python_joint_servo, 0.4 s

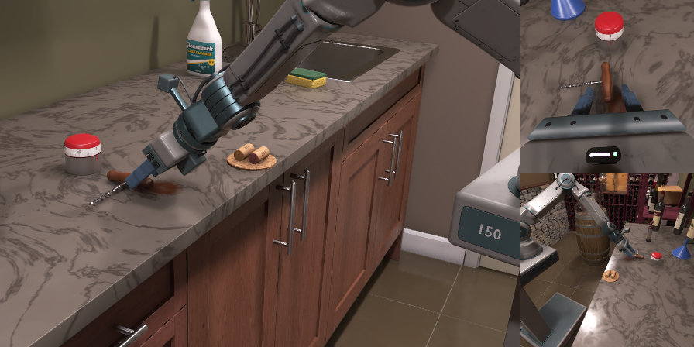R joints 22 57 -46 104 -38 -14 -98, 384 -575 28, 14 -71 -69, -98 -20 0, 52. Torso joints 584. Camera 1057 193 452, -73 -57 -38, -63 78 4
arm.servo_j([0.378, 0.992, -0.804, 1.811, -0.670, -0.240, -1.717])
arm.gripper.move(0.052)
torso.move(0.584)

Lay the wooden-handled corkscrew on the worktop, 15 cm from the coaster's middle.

arm.servo_j([0.387, 1.019, -0.804, 1.793, -0.660, -0.251, -1.713])
